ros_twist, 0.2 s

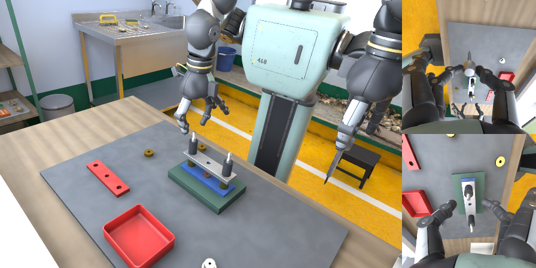R 519 -44 183, -1 0 -100, -99 11 1, 48, tips 0 -34 145, 23 103 129, 0 32 147, -23 103 129. L 515 290 295, 0 -1 -100, 99 -10 0, 20, tips 0 21 145, 23 -78 145, 0 -17 146, -23 -78 145. Base. Camera 997 300 532, -70 -47 -54, -60 80 8

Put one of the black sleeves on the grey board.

right_twist: {linear: {x: -0.001, y: 0.006, z: -0.027}, angular: {x: 0.00, y: 0.00, z: 0.00}}
right_gripper: {position: 0.043}
right_thumb: {thumb_x: 0.000, thumb_y: 0.018, thumb_z: 0.000}
right_index: {index_x: 0.000, index_y: 0.000, index_z: 0.000}
right_middle: {middle_x: 0.000, middle_y: -0.020, middle_z: 0.000}
right_ring: {ring_x: 0.000, ring_y: 0.000, ring_z: 0.000}
left_twist: {linear: {x: -0.002, y: 0.000, z: 0.001}, angular: {x: 0.00, y: 0.00, z: 0.00}}
left_gripper: {position: 0.005}
left_thumb: {thumb_x: 0.000, thumb_y: 0.000, thumb_z: 0.000}
left_index: {index_x: 0.000, index_y: 0.000, index_z: 0.000}
left_middle: {middle_x: 0.000, middle_y: 0.000, middle_z: 0.000}
left_ring: {ring_x: 0.000, ring_y: 0.000, ring_z: 0.000}
cmd_vel: {linear: {x: 0.000, y: 0.000}, angular: {z: 0.00}}
